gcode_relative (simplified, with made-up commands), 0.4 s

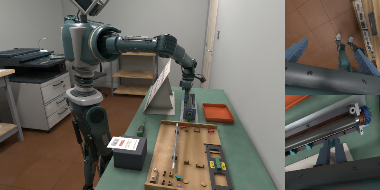R 422 -443 99, -1 1 -100, -86 -51 0, 12. L 367 328 270, 0 0 -100, 0 -100 0, 110. Base. Camera -447 -1125 532, 58 73 -35, 78 -62 -1

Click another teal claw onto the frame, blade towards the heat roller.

T1 G91 G1 X10.9 Y16.3 Z-18.0 A-0.2 B0.1 C6.8 S0.3
